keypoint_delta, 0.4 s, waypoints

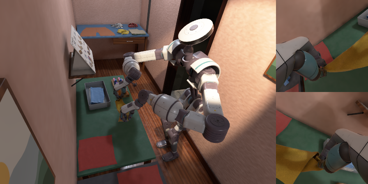R -90 908 1067, 0 100 0, -100 0 -8, 0, tips 20 47 153, 25 68 155, 6 62 155. L -15 908 831, 0 100 0, 98 0 20, 0, tips 21 -44 154, 32 -63 155, 6 -64 154. Base. Camera 1110, 4 62 78, 100 -7 0

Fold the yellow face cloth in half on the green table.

R486526496504500500495500499t504529488i504477490m501490494 L485526495499500500499499500t504466486i496522490m501508496 B500500500
